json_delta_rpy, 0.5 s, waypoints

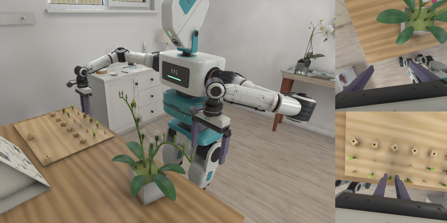R 452 -497 109, 5 0 -100, 11 -99 0, 28. L 280 359 217, 0 0 -100, 0 -100 0, 128. Base. Camera 838 787 713, -58 -69 -43, -78 63 2

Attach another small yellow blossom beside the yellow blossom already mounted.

{"right": {"position": {"x": -15.2, "y": -2.1, "z": -66.4}}, "left": {"position": {"x": 0.0, "y": 0.1, "z": 0.0}}, "base": {"forward": 0.0, "left": 0.1, "turn_left": 0.0}}
